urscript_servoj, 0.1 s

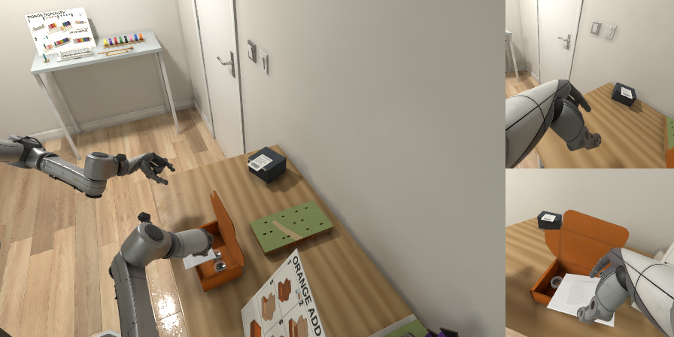R joints 47 42 -76 123 14 -76 106, 555 -30 126, 3 32 -95, 100 -8 0, 45, tips 12 9 134, 16 91 135, 7 48 68, -11 46 61. L joints 4 55 -41 127 -16 -66 141, 559 301 150, 63 -44 -65, -57 -82 0, 31, tips 13 -18 134, 16 -83 135, 7 -48 80, -11 -43 71. Torso joints 850. Base. Camera 497 -608 908, 30 69 -66, 90 -43 -4
servoj([0.8183, 0.7265, -1.3244, 2.1540, 0.2459, -1.3230, 1.8460]) # right
rq_move(145) # right
set_thumb([0.012, 0.009, 0.134]) # right
set_index([0.016, 0.091, 0.135]) # right
set_middle([0.007, 0.048, 0.068]) # right
set_ring([-0.011, 0.046, 0.061]) # right
servoj([0.0637, 0.9577, -0.7110, 2.2196, -0.2777, -1.1519, 2.4559]) # left
rq_move(178) # left
set_thumb([0.013, -0.018, 0.134]) # left
set_index([0.016, -0.083, 0.135]) # left
set_middle([0.007, -0.048, 0.080]) # left
set_ring([-0.011, -0.043, 0.071]) # left
set_torso([0.850])
set_base([0.000, 0.000, 0.0000])

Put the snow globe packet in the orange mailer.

servoj([0.8248, 0.7135, -1.3328, 2.1419, 0.2566, -1.3250, 1.8325]) # right
rq_move(182) # right
set_thumb([0.013, 0.017, 0.134]) # right
set_index([0.017, 0.083, 0.135]) # right
set_middle([0.007, 0.048, 0.069]) # right
servoj([0.0631, 0.9582, -0.7107, 2.2203, -0.2777, -1.1511, 2.4561]) # left
set_middle([0.007, -0.047, 0.080]) # left
set_base([0.000, 0.000, 0.0002])
